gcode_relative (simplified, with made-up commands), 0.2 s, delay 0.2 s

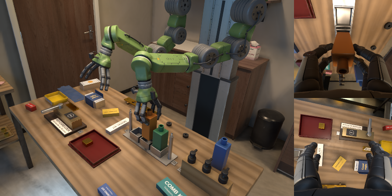R 618 -273 1060, 47 -7 -88, 13 -98 14, 126, tips 18 -74 147, 18 74 147, -18 74 147, -18 -74 147. L 555 59 973, 0 20 -98, -100 0 0, 44, tips 18 30 146, 18 -30 146, -18 -30 146, -18 30 146. Base. Camera 1131 599 1496, -63 -62 -47, -71 71 3

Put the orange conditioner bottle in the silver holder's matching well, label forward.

T2 G91 G1 X0.6 Y-0.7 Z-4.3 A0.0 B0.0 C0.0 S29.4
